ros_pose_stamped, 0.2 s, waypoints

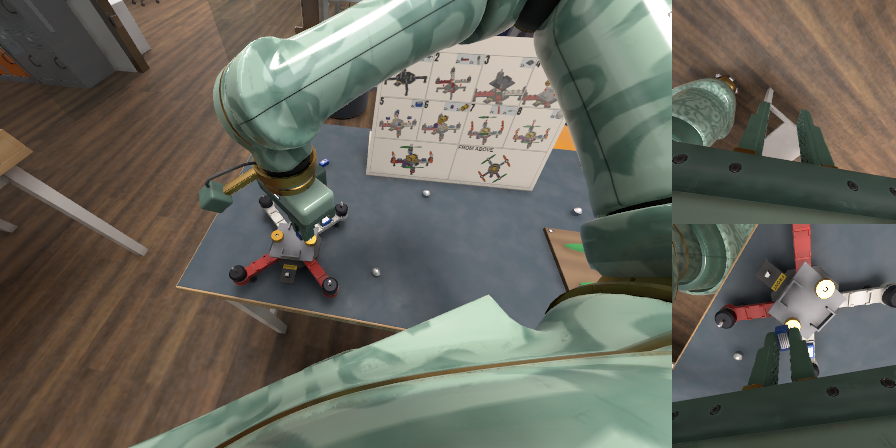R 357 -39 121, -1 -1 -100, 92 39 -1, 13. L 437 519 121, 0 0 -100, 100 3 0, 31. Base. Head -20 57. Camera 157 -24 437, 51 -19 -84, -34 -94 0
right_pose: {position: {x: 0.3573, y: -0.0389, z: 0.1213}, orientation: {x: 0.554, y: 0.832, z: -0.006, w: 0.001}}
right_gripper: {position: 0.0128}
left_pose: {position: {x: 0.4373, y: 0.5194, z: 0.1214}, orientation: {x: 0.696, y: 0.718, z: 0.002, w: 0.001}}
left_gripper: {position: 0.0310}
base: {forward: 0.0000, left: 0.0000, turn_left: 0.000}
head: {pan: -0.350, tilt: 0.999}

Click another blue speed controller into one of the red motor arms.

right_pose: {position: {x: 0.3609, y: 0.0149, z: 0.1142}, orientation: {x: 0.580, y: 0.814, z: -0.002, w: 0.000}}
right_gripper: {position: 0.0000}
left_pose: {position: {x: 0.4373, y: 0.5193, z: 0.1214}, orientation: {x: 0.696, y: 0.718, z: 0.001, w: 0.001}}
base: {forward: 0.0001, left: -0.0001, turn_left: 0.000}
